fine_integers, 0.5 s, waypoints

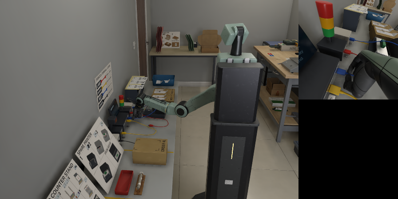R 382 711 28, -20 37 -91, 97 -8 -24, 0, tips 22 44 129, 24 69 131, 8 53 90, -13 49 80. Base. Camera -1513 277 1059, 90 14 -40, 14 -99 -3
38243,71127,2778,-20406,-17955,-1375,0,2185,4447,12903,2421,6929,13117,810,5252,8961,-1335,4856,7967,0,0,0

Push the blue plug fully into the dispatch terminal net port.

38214,71942,2832,-20409,-17957,-1371,0,2194,4412,12830,2431,6870,13002,807,5255,8940,-1333,4859,7987,1,0,0
